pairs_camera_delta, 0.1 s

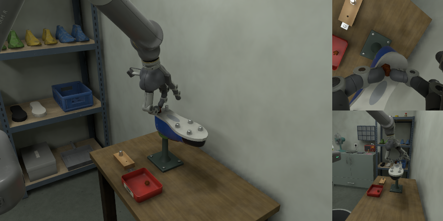R -26 -8 1010, 12 79 60, 48 -58 66, 7, tips 0 -17 158, 30 95 176, 0 13 160, -30 95 176. Camera 644, 0 -91 -41

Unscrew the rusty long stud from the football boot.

position x=-1 y=+1 z=+1 rotation rx=+0.5 ry=-17.4 rz=-7.7 grip=-7 thumb thumb_x=+0 thumb_y=+18 thumb_z=-13 index index_x=+0 index_y=+0 index_z=+0 middle middle_x=+0 middle_y=-27 middle_z=-18 ring ring_x=+0 ring_y=+0 ring_z=+0
